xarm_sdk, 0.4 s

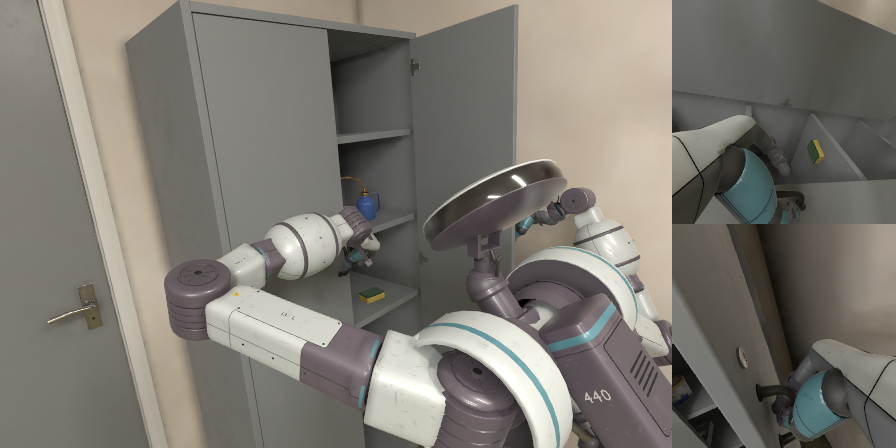R 424 -622 1051, 41 56 -72, 81 -58 0, 0, tips 19 54 151, 31 62 155, 6 69 153. L 707 -167 1060, 70 -4 -72, 0 100 -5, 38, tips 21 -28 153, 30 -87 155, 6 -87 154. Camera -149 645 1480, 73 -64 -24, -68 -73 -9
right.set_servo_cartesian([424.2, -621.9, 1051.1, 179.7, -44.1, 54.4])
right.set_gripper_position(0)
right.move_thumb(19.3, 54.4, 151.3)
right.move_index(30.8, 62.1, 154.8)
right.move_middle(5.7, 68.7, 153.1)
left.set_servo_cartesian([706.6, -166.5, 1059.8, -175.9, 44.2, -177.2])
left.set_gripper_position(274)
left.move_thumb(21.5, -28.5, 153.3)
left.move_index(29.6, -87.0, 154.6)
left.move_middle(6.0, -87.5, 154.1)

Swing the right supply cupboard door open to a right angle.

right.set_servo_cartesian([421.4, -677.9, 1053.1, 179.3, -43.7, 46.1])
right.set_gripper_position(2)
right.move_thumb(24.4, 77.0, 141.4)
right.move_index(28.3, 41.5, 145.6)
right.move_middle(6.7, 63.2, 149.9)
left.set_servo_cartesian([738.6, -182.9, 1050.4, -180.1, 47.5, -187.9])
left.move_thumb(21.5, -28.4, 152.8)
left.move_index(29.6, -86.6, 154.3)
left.move_middle(5.5, -87.4, 154.2)
